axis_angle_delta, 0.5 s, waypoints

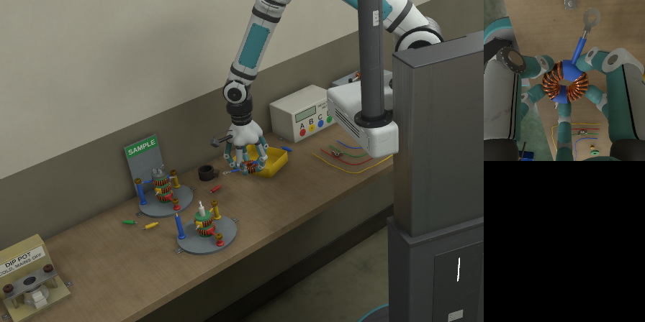R 272 433 178, 0 -1 -100, 79 -61 1, 52, tips 0 -33 147, 33 -10 146, 20 29 146, -19 27 146, -31 -10 146. Base. Camera -1180 730 1078, 84 -16 -51, -27 -95 -14

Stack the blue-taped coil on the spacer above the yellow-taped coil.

position: -4.4 17.2 -1.4; rotation: 0.04 0.04 -1.00 8.4; gripper: 3.7; thumb: 0.0 1.1 -0.4; index: -1.4 0.5 -0.5; middle: -0.9 -1.3 -0.6; ring: 0.8 -1.2 -0.5; little: 1.4 0.3 -0.6
base: 0.0 0.0 0.0
